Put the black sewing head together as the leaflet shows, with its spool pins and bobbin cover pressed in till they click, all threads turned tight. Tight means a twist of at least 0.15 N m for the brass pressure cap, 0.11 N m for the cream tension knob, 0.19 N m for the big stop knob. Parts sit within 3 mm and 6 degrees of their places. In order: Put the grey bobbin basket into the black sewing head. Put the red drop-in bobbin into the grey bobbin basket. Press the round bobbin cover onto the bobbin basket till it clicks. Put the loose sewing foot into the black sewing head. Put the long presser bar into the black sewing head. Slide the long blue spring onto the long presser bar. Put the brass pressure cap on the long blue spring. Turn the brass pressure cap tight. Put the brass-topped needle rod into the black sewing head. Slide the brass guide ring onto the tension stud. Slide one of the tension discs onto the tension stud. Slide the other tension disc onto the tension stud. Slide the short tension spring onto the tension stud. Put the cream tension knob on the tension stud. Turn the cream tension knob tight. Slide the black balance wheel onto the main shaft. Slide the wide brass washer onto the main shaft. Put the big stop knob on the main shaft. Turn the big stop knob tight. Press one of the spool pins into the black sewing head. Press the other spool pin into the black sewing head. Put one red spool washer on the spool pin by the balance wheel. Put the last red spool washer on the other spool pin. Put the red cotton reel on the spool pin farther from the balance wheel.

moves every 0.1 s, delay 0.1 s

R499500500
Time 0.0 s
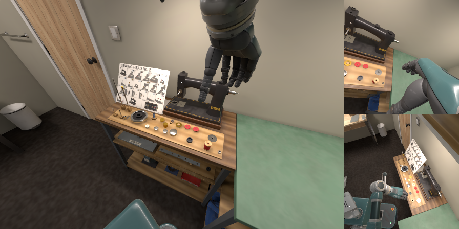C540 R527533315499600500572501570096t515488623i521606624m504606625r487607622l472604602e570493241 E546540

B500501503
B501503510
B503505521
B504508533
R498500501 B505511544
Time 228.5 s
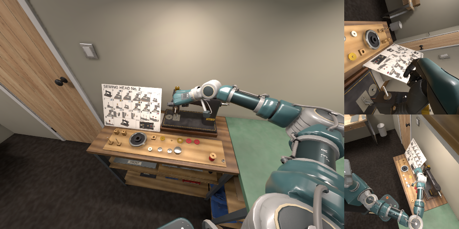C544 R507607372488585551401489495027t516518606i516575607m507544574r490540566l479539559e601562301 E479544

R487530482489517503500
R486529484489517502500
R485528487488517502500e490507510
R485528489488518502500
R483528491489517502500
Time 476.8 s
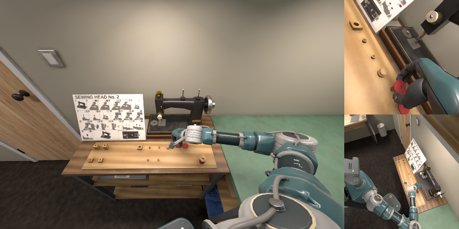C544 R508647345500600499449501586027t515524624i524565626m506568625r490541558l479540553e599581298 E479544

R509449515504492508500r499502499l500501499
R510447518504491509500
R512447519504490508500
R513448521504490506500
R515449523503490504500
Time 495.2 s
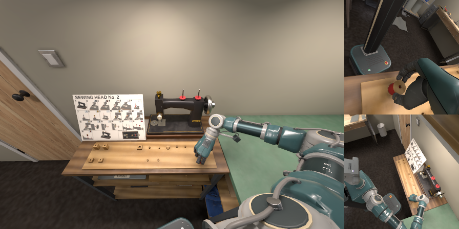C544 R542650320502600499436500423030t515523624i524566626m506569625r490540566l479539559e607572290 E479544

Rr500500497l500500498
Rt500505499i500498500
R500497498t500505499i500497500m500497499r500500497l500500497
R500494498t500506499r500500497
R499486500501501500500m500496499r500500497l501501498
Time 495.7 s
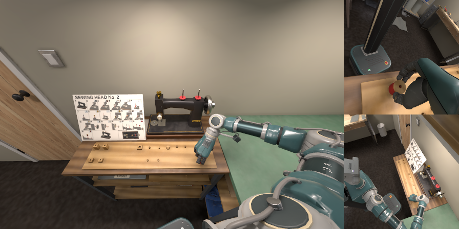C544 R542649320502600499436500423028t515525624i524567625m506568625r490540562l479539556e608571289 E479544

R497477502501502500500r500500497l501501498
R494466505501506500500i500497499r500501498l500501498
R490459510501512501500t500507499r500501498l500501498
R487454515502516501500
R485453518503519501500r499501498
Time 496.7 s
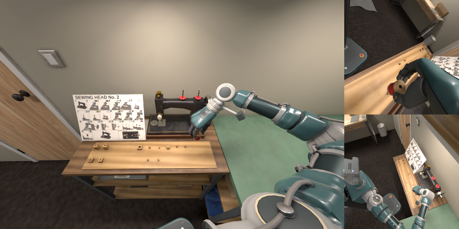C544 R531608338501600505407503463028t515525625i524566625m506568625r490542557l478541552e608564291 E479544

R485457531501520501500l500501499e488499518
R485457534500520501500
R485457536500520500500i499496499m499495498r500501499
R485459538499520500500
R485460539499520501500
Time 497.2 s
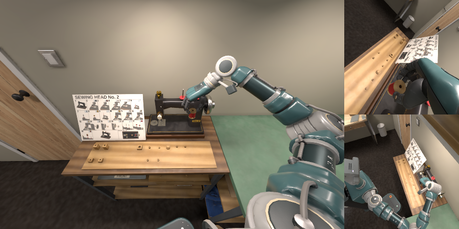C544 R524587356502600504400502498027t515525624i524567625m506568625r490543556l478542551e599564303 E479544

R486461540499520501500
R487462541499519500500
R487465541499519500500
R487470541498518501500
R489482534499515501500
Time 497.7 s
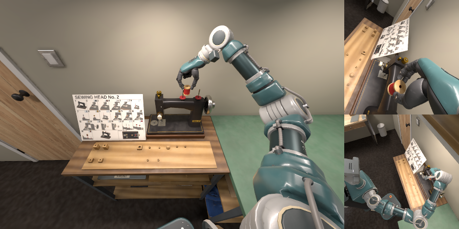C544 R517569378501600499405502532027t515525624i523566625m506568625r490543556l478542551e583559317 E479544

R493499524500511500500
R497509513500507499500
R499507504
hold
hold
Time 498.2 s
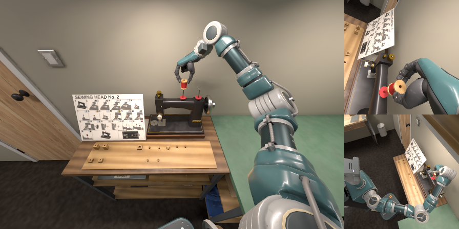C544 R515570385502600498409502542027t515525624i523566625m506568625r490543556l478542551e579559319 E479544

Rt499508498
R499502499
R499507499
R499512499
R499516498e505505497
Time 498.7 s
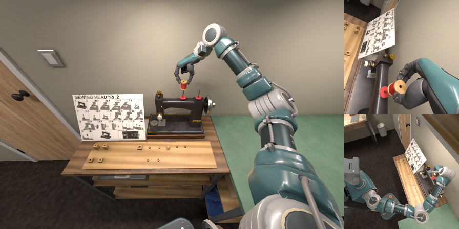C544 R515572385502600498409502542027t514525624i523566625m506568625r490543556l478542551e579560319 E479544

R499520498e506507496
R500525498e507509495
R499523498
R499517499
R499509499t500504500i500499500m500498500
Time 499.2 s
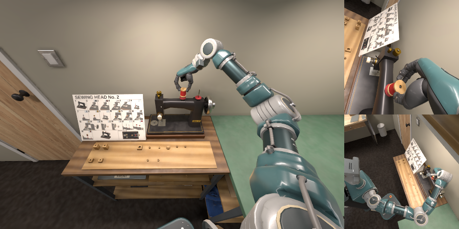C544 R515583385502600498409502542027t514525624i523566625m506568625r490543556l478542551e582564317 E479544

R499505498t501500500i500499500m500499500
R500502498t500499500i500501500m500501500
Rt500499500i500502500m500502500
Rt500498500i500503500m500503500
Rt500497500i500503500m500503500
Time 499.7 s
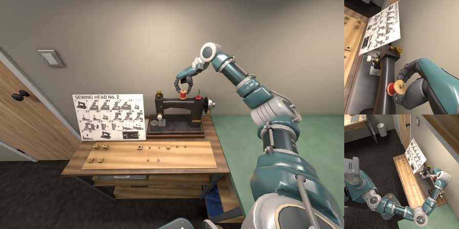C544 R515585385502600498409502542032t515523624i524568625m506570625r490543556l478542551e583564317 E479544

Rt500496500i500506500m500505500r500498503l501498502
Rr500499503l500499503
Ri500504500r500498506l500498505
Rr500499504l500499503
Rr500500504
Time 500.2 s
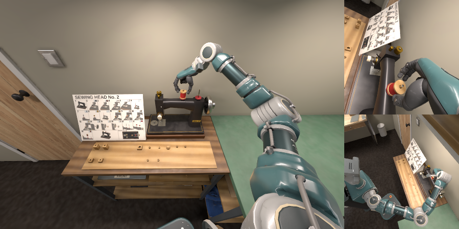C544 R515585385502600498409502542041t515519624i524575625m506575625r490541562l478540556e583564317 E479544

R499494498r500500502l501500502
R499485498499500500500r500500502
R500475492t500495500i500505500m501505500r500500502
R504470481t500489500i500510500m501510500r500500502l500500502
R510474467500500500500t500485500i500515500m500515500r500499501
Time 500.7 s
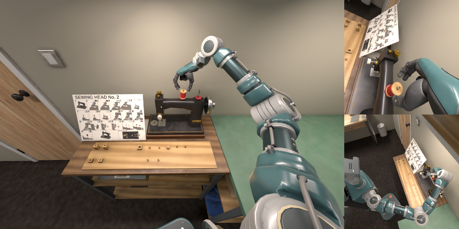C544 R516577382502600497409503542051t515514624i524580625m506580625r490541565l479539558e583562316 E479544

R514483456t500483500i500517500m500516500
R516492450t500485500i500514500m500514500
R515496449
R513497453
R510497462
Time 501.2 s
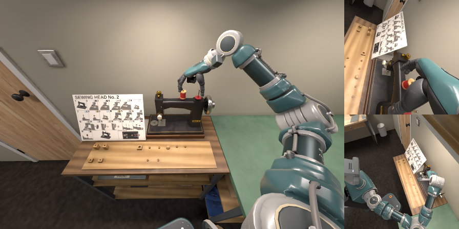C544 R523571359501600498409502542090t514494625i524599625m507599626r490540566l478539559e598560304 E479544

R506498475
R502499488
hold
hold
R500499499
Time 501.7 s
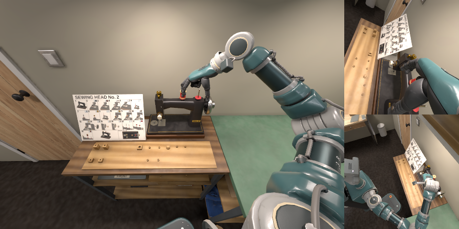C544 R525571353501600497409502542091t514494625i524599625m507599626r490540566l478539559e602560300 E479544

hold
hold
hold
R500499499
hold
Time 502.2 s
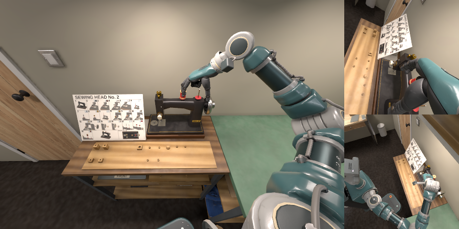C544 R525571353501600497409502542091t514494625i524599625m507599626r490540566l478539559e602560300 E479544

hold
hold
hold
hold
hold
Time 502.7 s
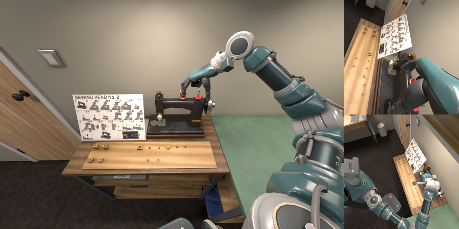C544 R526571353501600497409502542091t514494625i524599625m507599626r490540566l478539559e602560300 E479544

done
